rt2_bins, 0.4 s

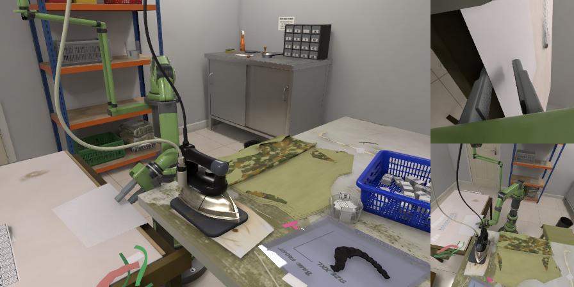R 375 -399 720, -1 -86 -51, 0 -51 86, 32. Camera 1230 -696 1281, -72 58 -38, 64 77 -1

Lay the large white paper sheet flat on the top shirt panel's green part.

0 128 128 128 128 126 128 255
